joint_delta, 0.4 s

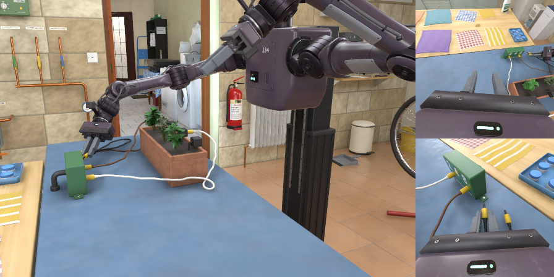R joints 66 34 -69 54 -45 13 -130, 727 -152 874, 47 61 -64, 80 -60 1, 13. L joints 149 90 -110 124 -76 3 -66, 493 332 1180, 74 -19 -65, -25 -97 0, 34. Torso joints 696. Base. Camera 788 997 1222, -39 -88 -27, -91 41 0

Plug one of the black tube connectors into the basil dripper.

R575534523570418478562487 B500500500
